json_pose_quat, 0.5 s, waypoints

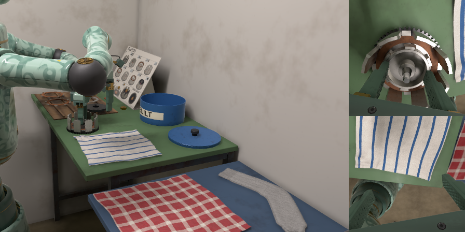R 407 -176 187, 0 0 -100, 43 -90 0, 110. L 405 76 43, 0 0 -100, -40 -92 0, 57. Base. Camera 146 -1289 537, 42 85 -32, 90 -42 7
{"right": {"position": [0.407, -0.176, 0.187], "rotation": [0.001, -0.975, -0.223, 0.001], "gripper": 0.110}, "left": {"position": [0.405, 0.076, 0.043], "rotation": [0.001, -0.979, 0.203, 0.003], "gripper": 0.057}, "base": [0.000, 0.000, 0.000]}

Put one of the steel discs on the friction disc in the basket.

{"right": {"position": [0.406, -0.176, 0.187]}, "left": {"position": [0.414, 0.094, 0.083], "rotation": [0.001, -0.980, 0.198, 0.002], "gripper": 0.045}, "base": [0.000, 0.000, 0.001]}
